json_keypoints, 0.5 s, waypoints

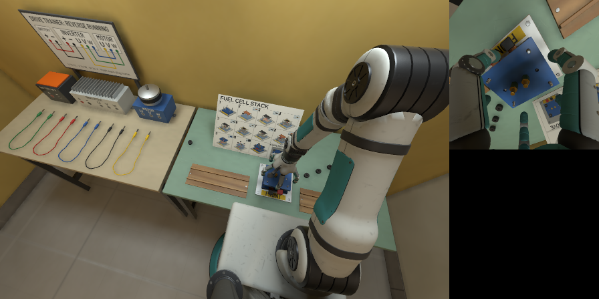R 415 39 99, 0 0 -100, 100 0 0, 132, tips 0 -74 147, 71 -23 147, 43 60 147, -44 60 147, -75 -24 147. Base. Camera 9 204 909, 50 13 -86, 25 -97 0
{"arm": {"points": [415.1, 38.5, 219.3, 338.8, 38.5, 99.4, 491.0, 38.9, 99.1], "thumb": [0.0, -74.2, 146.8], "index": [70.5, -23.0, 146.9], "middle": [43.3, 59.7, 146.9], "ring": [-43.6, 60.0, 147.0], "little": [-74.6, -24.4, 147.1]}, "base": [0.0, 0.0, 0.000]}

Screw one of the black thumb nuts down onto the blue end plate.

{"arm": {"points": [418.6, 24.2, 259.3, 360.1, 16.2, 139.3, 477.1, 32.1, 139.3], "thumb": [0.0, -62.2, 146.8], "index": [50.8, -16.2, 146.9], "middle": [30.7, 42.8, 146.8], "ring": [-31.1, 42.9, 146.9], "little": [-55.6, -17.5, 147.0]}, "base": [0.0, 0.1, 0.001]}
